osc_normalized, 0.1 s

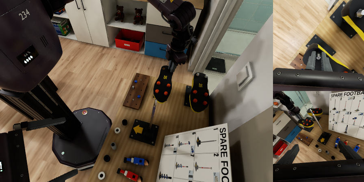R 370 -241 335, 53 64 -56, 56 -76 -32, 110. L 598 274 149, 0 0 -100, 55 -84 0, 14. Base. Camera 551 -282 669, -15 57 -81, 97 25 0

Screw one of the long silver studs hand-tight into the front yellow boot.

[0.000, 0.000, 0.000, 0.000, 0.000, 0.000, -1.00, 0.000, 0.000, 0.000, -0.005, -0.002, -0.343, 0.85, 0.000, 0.000, 0.000]
